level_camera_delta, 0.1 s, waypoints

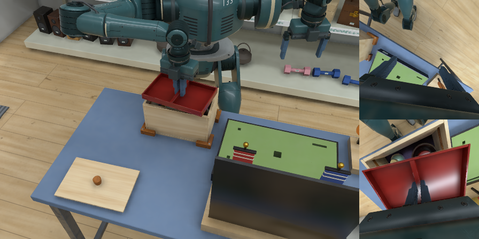R -10 713 783, 1 100 -6, 90 -3 -44, 9. L 391 644 884, 0 100 0, 100 0 5, 110. Base. Camera 1666, -1 74 68, 100 2 0

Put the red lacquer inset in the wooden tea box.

R503506531500482500491 L499500500 B500500500
